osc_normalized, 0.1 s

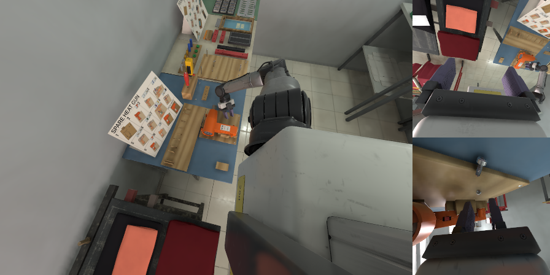R 102 -551 898, -40 55 -73, -81 -59 0, 31. L 454 119 1521, 0 0 -100, 0 -100 0, 94. Base. Head -80 69. Camera 170 -55 1710, 6 -36 -93, -98 -17 0

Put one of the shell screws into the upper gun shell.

[0.001, 0.001, -0.026, -0.004, -0.001, 0.006, 0.59, 0.000, 0.000, 0.000, 0.000, 0.000, 0.000, -1.00, 0.000, 0.000, 0.000, 0.000, 0.000]
